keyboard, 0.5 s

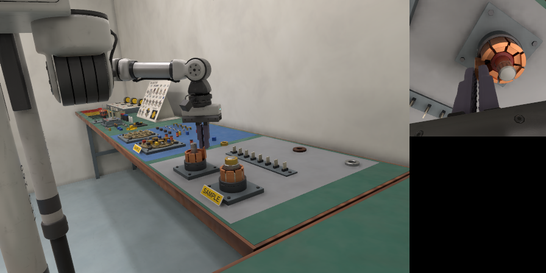R -20 217 821, -1 100 0, -97 0 25, 5. Base. Camera 305, -2 23 97, 100 8 0

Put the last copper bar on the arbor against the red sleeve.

> a8 f4 w2 x5
